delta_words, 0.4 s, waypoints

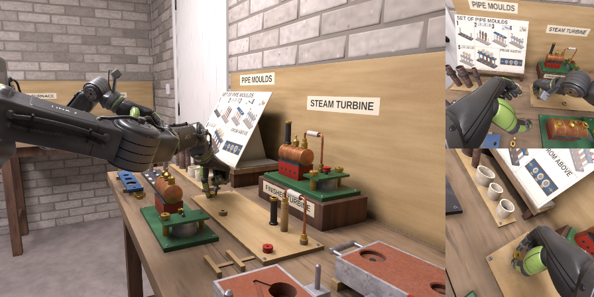R -35 321 982, 0 100 0, 58 0 82, 8, tips 15 29 124, 16 61 125, 6 44 73, -10 40 65, -21 39 59. L -222 138 1005, 45 77 -46, -71 0 -71, 62, tips 15 -8 124, 21 -85 125, 4 -86 126, -13 -86 122, -28 -88 109. Camera 1196, 0 18 98, 100 1 0

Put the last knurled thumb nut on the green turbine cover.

R up 23 near 11 ccw 1 close 8t501505499i500497500m500500495r500500496l500500496 Lt500500500i500500500m500499500r500499500l500501500
